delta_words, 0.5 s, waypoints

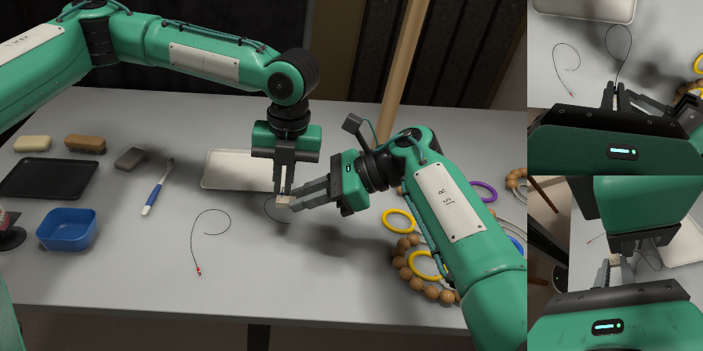R 80 462 509, -82 57 11, 13 0 99, 19. L 54 458 537, 1 100 -5, 99 -1 -12, 7. Camera 572, 3 63 78, 100 -4 0

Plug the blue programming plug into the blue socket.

R left 19 down 5 away 45 cw 4 close 19 L left 64 up 48 away 8 tipaway 0 open 23
